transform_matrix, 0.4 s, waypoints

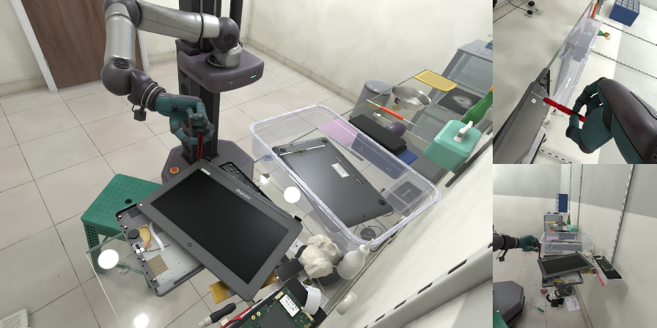R 490 -396 99, 92 -15 -35, 16 99 0, 0, tips 18 37 106, 19 56 109, 6 45 63, -10 43 56, -22 42 51. Camera 878 -664 503, -48 53 -70, 65 75 12
matrix: -0.346 0.162 0.924 0.490 0.055 0.987 -0.153 -0.396 -0.936 -0.002 -0.351 0.099; gripper: 0.000; thumb: 0.018 0.037 0.106; index: 0.019 0.056 0.109; middle: 0.006 0.045 0.063; ring: -0.010 0.043 0.056; little: -0.022 0.042 0.051

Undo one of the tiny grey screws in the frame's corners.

matrix: -0.352 -0.069 0.933 0.490 -0.033 0.998 0.062 -0.392 -0.935 -0.009 -0.354 0.098; thumb: 0.021 0.054 0.097; index: 0.024 0.036 0.092; ring: -0.011 0.044 0.056; little: -0.022 0.042 0.052
